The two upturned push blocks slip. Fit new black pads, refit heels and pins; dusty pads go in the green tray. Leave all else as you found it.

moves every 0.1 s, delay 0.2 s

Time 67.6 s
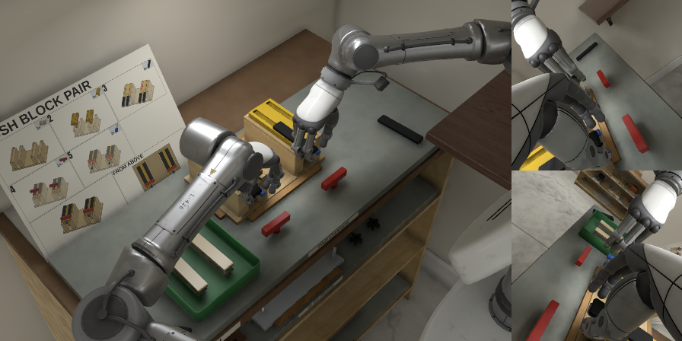C548 R531749489499600500428500431036t514525635i526576636m507576635r489543571e633690498 L501749458500600501428500431035t514475634i525424636m507424636r489457571e449712361

R494500485 L495500486
R488499486 L487500487
R486499488e483500503 L486499488
R487499497e485499502 L487499497
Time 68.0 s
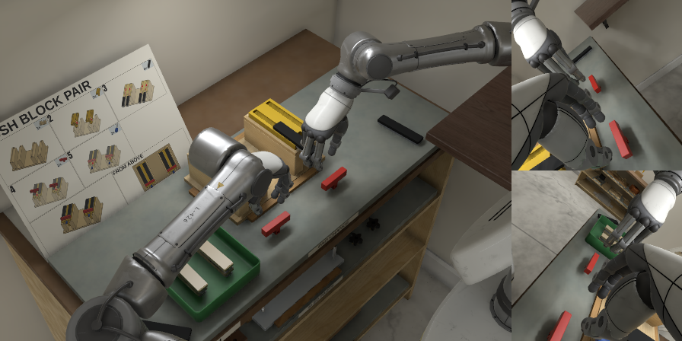C548 R533749483499600500428500431036t514525635i526576636m507576635r489543571e636689497 L504749452500600501428500430035t514475634i525424636m507424635r489457571e447712357

R488499508 L489499508
R485499518 L485500518
R480499523 L480499523
R476499524 L476499525
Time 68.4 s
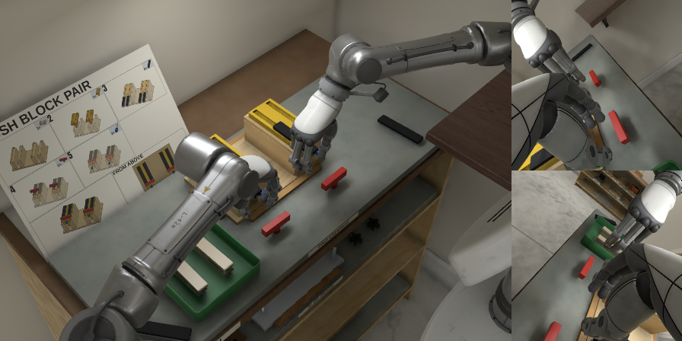C548 R528749482500600500428500431036t514525635i526576636m507576635r489543571e630689498 L498749451500600501428500431035t514475634i525424636m507424635r489457571e446712355

R475499524 L475499525
R479499521501500500500 L478499521
R484499516 L483499515e506496513
R491498508 L491498508
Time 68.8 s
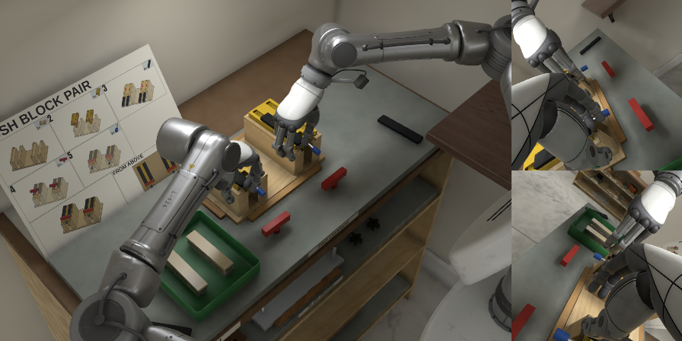C548 R520749491500600499428499430036t514525635i526576636m507576635r489543571e620692499 L490749460501600500428500431035t514475634i525424636m507424635r489457571e449712362

R496498502
L500499499
Lm499500500
hold
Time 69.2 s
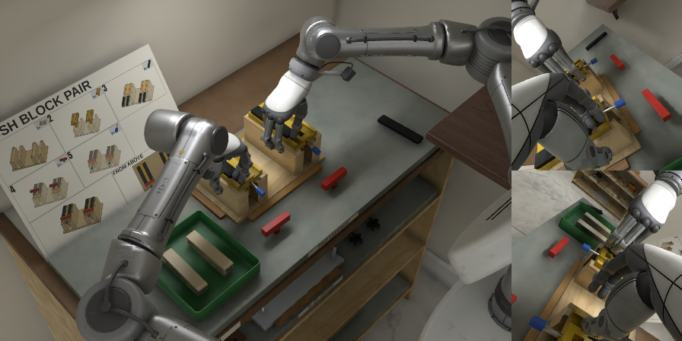C548 R514749497500600499428500430035t514525635i526576636m507577635r489543571e615693499 L484749466501600500428500431035t514475634i525424636m507424635r489457571e450711365

hold
R506494495t500499499i500501500m499501500 L503494493t500501500i500499500m500499500
R513489493t500498499e510491499 L505490486500499500500m500498500
R526486499m500501500 L500490475500496500500
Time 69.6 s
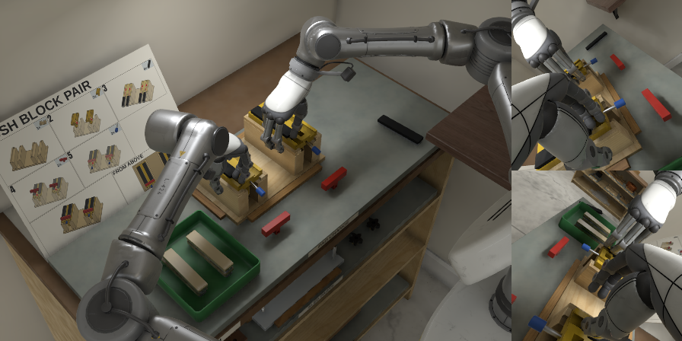C548 R514749497500600500428500431035t514525635i526576636m507576635r489543571e615693499 L484749466500600500428500431035t514475634i525424636m507424635r489457571e450711365

R538487508500499500500t500499500 L491494465500493500500
R548493516 L481497456500490500500
R552498520500498499500 L476499450500488499500m500501500
R554506521e536499494 L474499447499487499500
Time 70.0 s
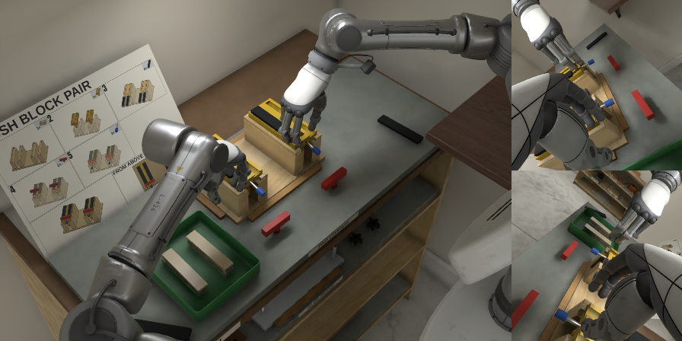C548 R526745498500600500429500430038t514523634i526577636m507578635r489543571e624690499 L483746455500600501433500426038t514476634i525423636m507422636r489457571e446710356

R552511520e534500493 L474500446499487499500
R552516520500499500500e531502493 L474500447499488500500
R552519521e530504492 L474502447499488500500
R551520521500499499500e526504492 L475506448499487499500
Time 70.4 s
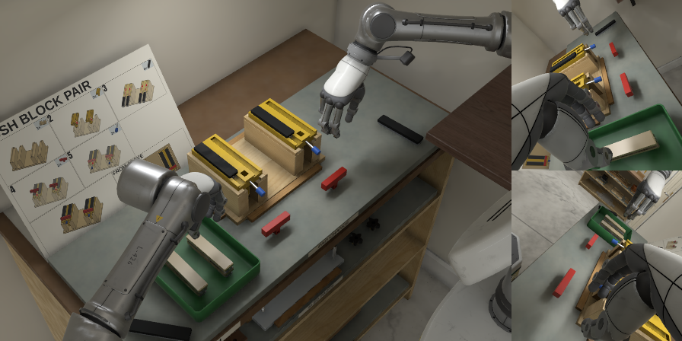C548 R544747506500600501430500429038t514523634i526577636m507578635r489543571e641689496 L474746437500600501446501416037t514476634i525423636m507423635r489457571e440709332

R550520520500499499500e523503492 L475512449499486499500
R550520520500498499500e520501492 L476522451499487500500
R550519520 L478529455500487500500
R548519519500499499500 L481533461500488500500
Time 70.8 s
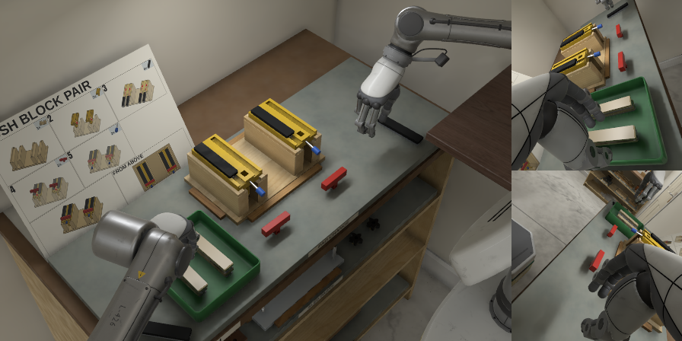C548 R565755515499600500431500428038t514523634i526577636m507578635r489543571e654690492 L463748416500600500462500407037t514476634i525423636m507423635r489457571e441707306

R544517518500499499500 L485532468499490500500
R533513513 L489525477499492500500
R522508509 L493517485500495500500
R511504504 L497508492
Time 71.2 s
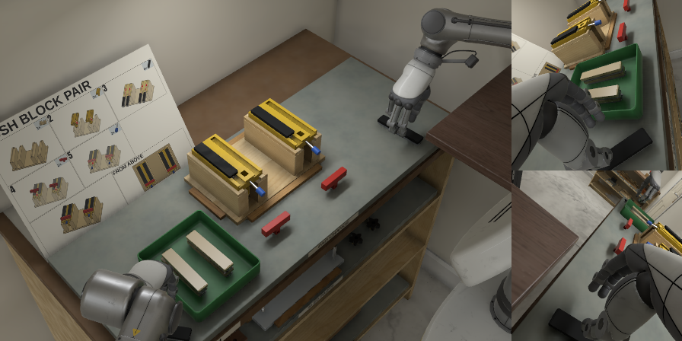C548 R587764523500600500432500427038t514523634i526577636m507578635r489543571e662690488 L455762399500600500479500402037t514476634i525423636m507423635r489457571e446707288

R504501500 L499502496500499500500
L500499499
hold
L501500499
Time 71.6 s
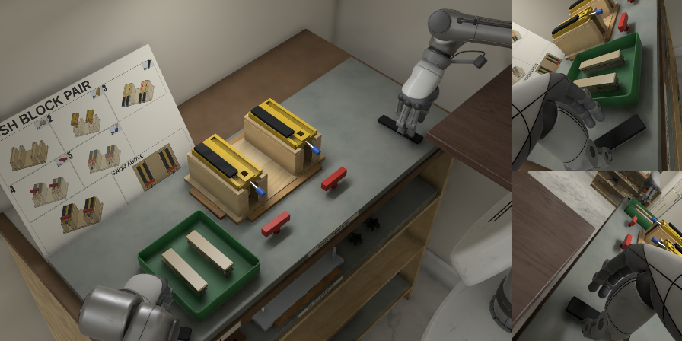C548 R591766525500600500432500426038t514523634i526577636m507578635r489543571e664691488 L453765396500600500483500401037t514476634i525423636m507423635r489457571e447708284

L501504499
L501509500e498503504
L500513500
L500515500
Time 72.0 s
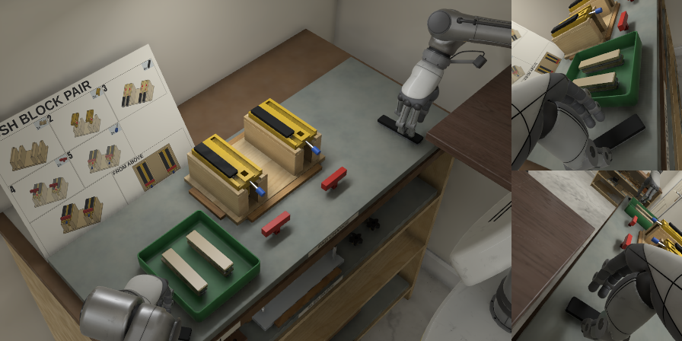C548 R591765525500600500432500426038t514523634i526577636m507578635r489543571e664691488 L453767396500600500483500401037t514476634i525423636m507423635r489457571e447708284

L500513499
L500510499
L500506499
hold
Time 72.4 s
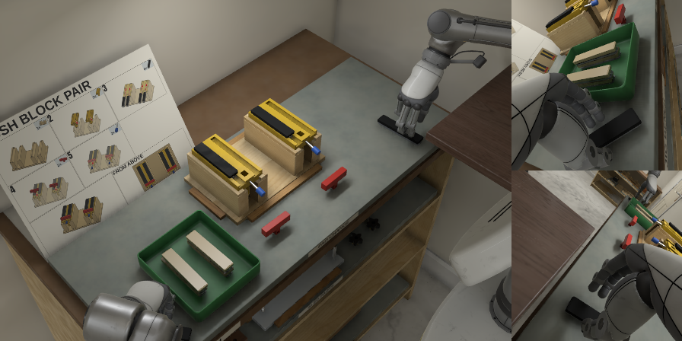C548 R591765525500600500432500426038t514523634i526577636m507578635r489543571e664691488 L453772397500600500483500401037t514476634i525423636m507423635r489457571e447710284

hold
L501499499
hold
hold
Lt502488500i499509500m500509500
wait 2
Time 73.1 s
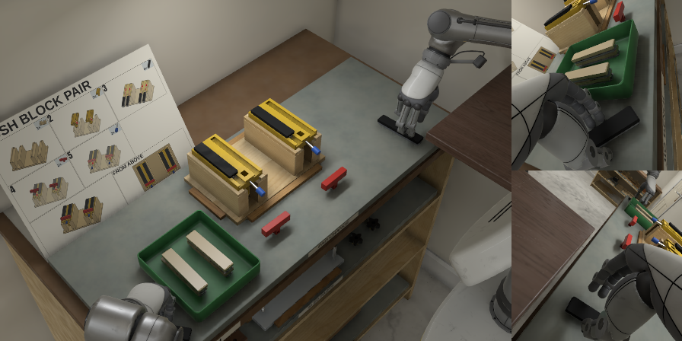C548 R591765525500600500432500426038t514523634i526577636m507578635r489543571e664691488 L453773397500600500483500401037t514476634i525423636m507423635r489457571e447711285

Li500503500m500503500
Lt501493499i500505499m500505499
Lt502491498i501506498m499506498
Lt502488497i500507498m499507497
Lt503486495i500508497m499508496
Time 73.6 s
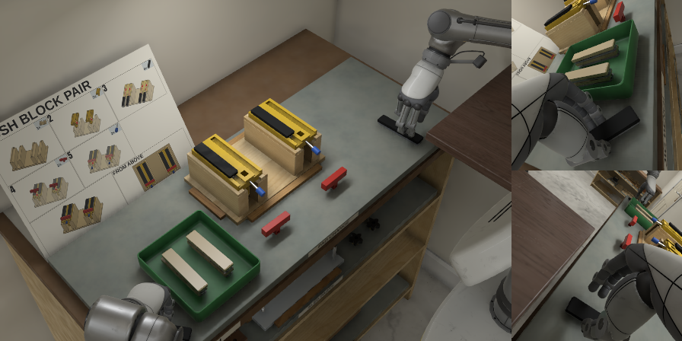C548 R591765525500600500432500426038t514523634i526577636m507578635r489543571e664691488 L453773397500600500483500401020t516467635i525431636m507431636r489457571e447711285

Lt503483494i499508497m500508496
Lt504482494i498508497m500508496
hold
hold
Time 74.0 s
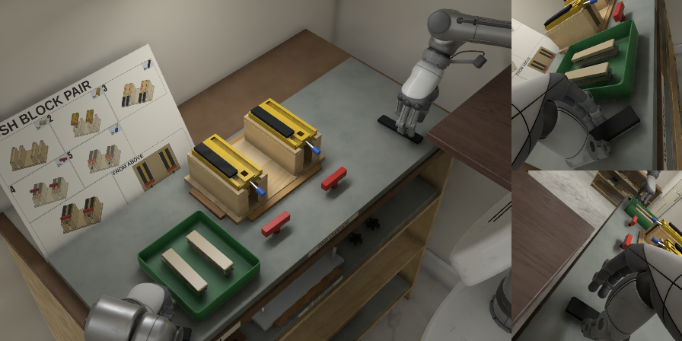C548 R591765525500600500432500426038t514523634i526577636m507578635r489543571e664691488 L453773397500600500483500401019t516467634i526432635m506432635r489457571e447711285

L500496499500502500500
L498494500500504500500
L495495502500508500500
L493499503500512500500
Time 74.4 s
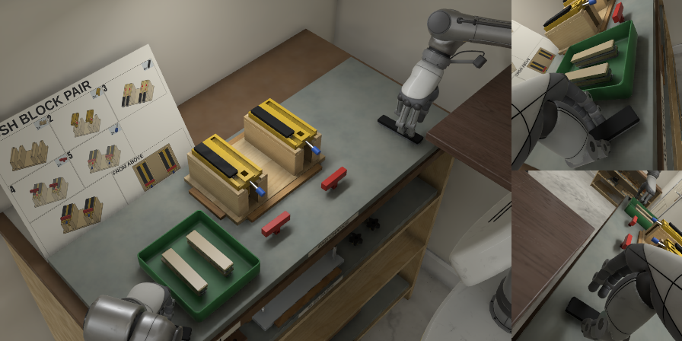C548 R591765525500600500432500426038t514523634i526577636m507578635r489543571e664691488 L453773397500600500482500402019t516467634i525431635m506432635r489457571e447711285

L491499505500515500500
L490499505500517500500
L489499505500517500500
L490499506500517500500
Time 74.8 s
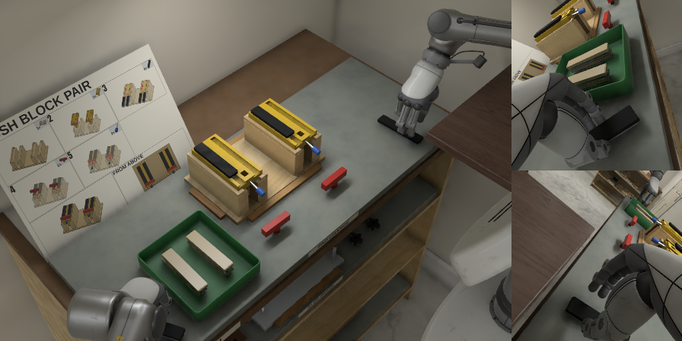C548 R591765525500600500432500426038t514523634i526577636m507578635r489543571e664691488 L450772399500600500464500407019t516467634i525431635m506432635r489457571e445711288

L491498505500516500500
L492499504500515500500
L495501503500510500500
L497503501500505501500
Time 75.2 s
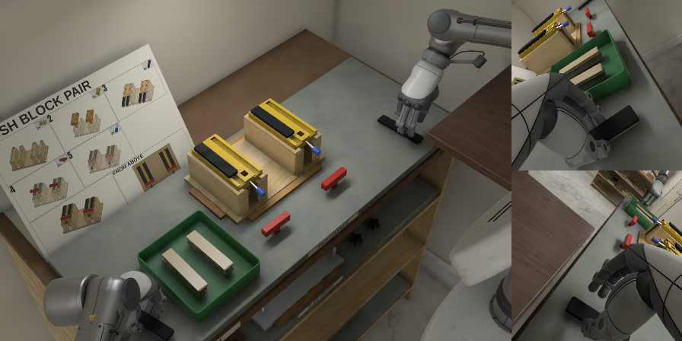C548 R591765525500600500432500426038t514523634i526577636m507578635r489543571e664691487 L446772401500600500443501418019t516467634i525431635m506432635r489457571e443713295

hold
hold
hold
Lt500499500i500501500m500500501
Lt500501500i500501500m500501500
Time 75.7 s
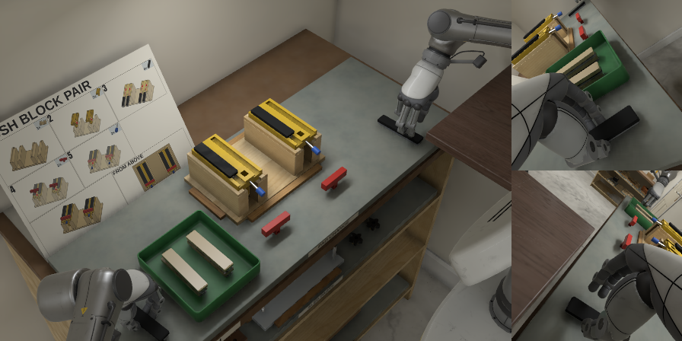C548 R591765525500600500432500426038t514523634i526577636m507578635r489543571e664691487 L445773402500600500438500422019t516467634i525431635m506432635r489457571e443715298

L500498499i500499500m500500499
L500497499m500500499
L500490499t500499500i500499500m500499500
L502484498t500500499i500499500m500498500
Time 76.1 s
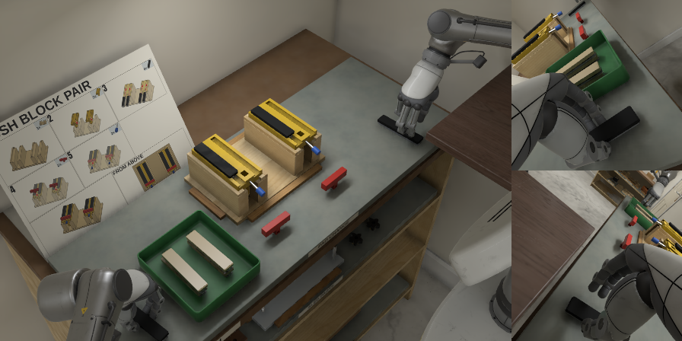C548 R591766525500600500432500426038t514523634i526577636m507578635r489543571e664691487 L445773402500600500438500422022t515469635i525431635m506431635r489457571e443714298

L508481493t499505500i500495500m500495500
L515483488t499508500i500492500m500492500
L517489486i500494500m500494500
L515496488e502491490
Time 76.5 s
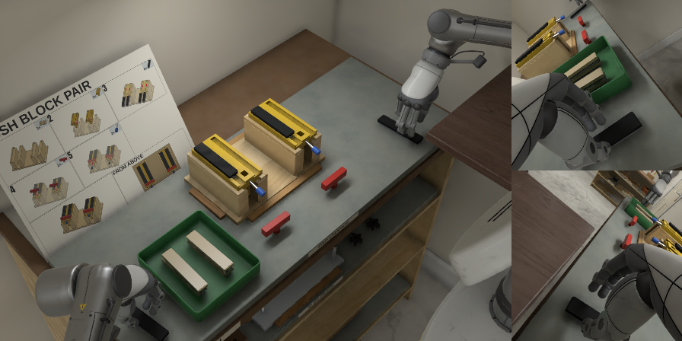C548 R591766525500600500432500426038t514523634i526577636m507578635r489543571e664691487 L445769401499600500438500422023t515469634i525429635m506429635r489457571e443712297

L508500492499500499500e501496496
Li501500500
hold
hold
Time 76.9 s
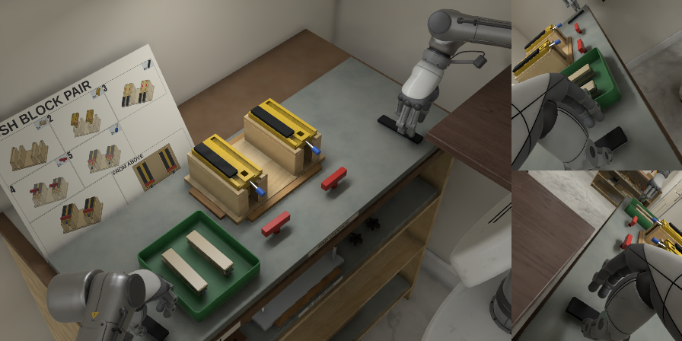C548 R591765525500600500432500426038t514523634i526577636m507578635r489543571e664691487 L451765397499600500438500422038t514476634i525423635m506422635r489457571e444708292

R501503499 L501503499
R501508498 L501508499501499500500
R501513498 L500513500m501500500
R500515498 L500516499500498500500
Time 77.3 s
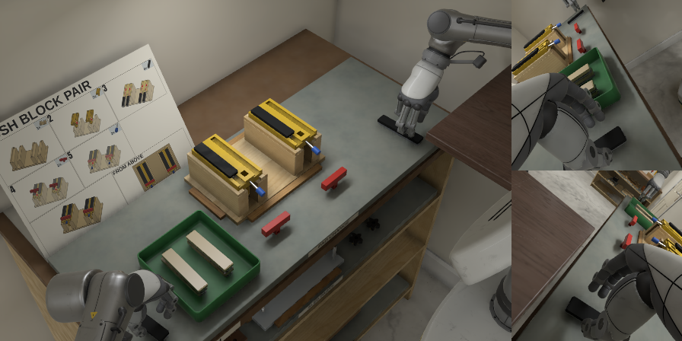C548 R591766525500600500432500426038t514523634i526577636m507578635r489543571e664691488 L451766396500600500438500422038t514476634i526423635m506422635r489457571e444709292

R500513499500501500500 L500514499
R501510499 L500510499
R501505499 L500505499
hold
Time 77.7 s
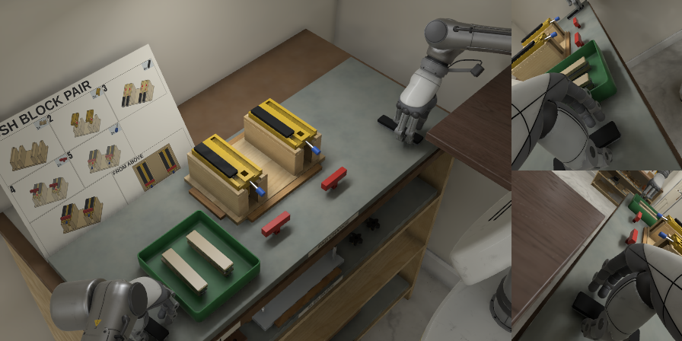C548 R591772525500600500432500427038t514523634i526577636m507578635r489543571e663693488 L451772397500600500440500420038t514476634i526423635m507422635r489457571e444711292

hold
hold
Lt502488500i499509500m499510500
hold
hold
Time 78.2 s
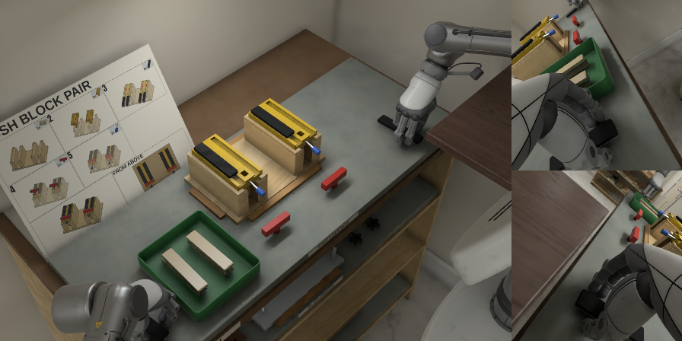C548 R591774525500600500432500427038t514523634i526577636m507578635r489543571e663694488 L451773397500600500440500420037t514476634i526423635m507423635r489457571e444712292

Lt501495500m500503500
Lt501493499i499504500m500504500
Lt502490498i499506500m500505500
Lt502488497i499507499m500506499
Lt503485495i499508498m500507497
